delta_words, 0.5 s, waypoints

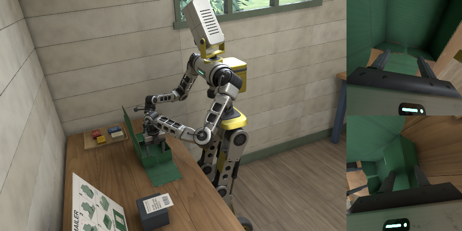R -258 809 1391, -25 80 -55, -32 47 82, 51. L -179 804 1164, -4 100 0, 93 4 36, 74. Base. Camera 892, -5 45 89, 99 10 0

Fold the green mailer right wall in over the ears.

R left 1 down 24 away 1 tipaway 19 tipleft 7 close 15 L right 4 down 15 tipnear 1 open 2 B500500500
